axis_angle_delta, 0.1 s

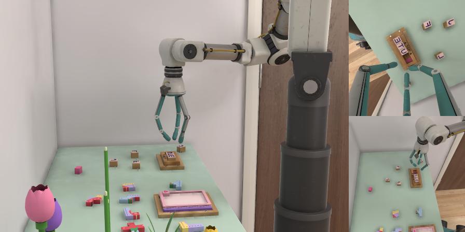R 411 -323 73, 1 0 -100, 78 -62 1, 30, tips 0 -38 200, 11 7 200, -12 6 200. Base. Camera 72 1223 466, 21 -96 -20, -98 -21 0

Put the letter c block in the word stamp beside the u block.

position: -0.7 -3.3 -0.2; rotation: 0.00 0.01 -1.00 31.0; gripper: 3.0; thumb: 0.0 -0.1 0.0; index: 0.0 0.1 0.0; middle: 0.0 -0.1 0.0
base: 0.0 0.0 0.0
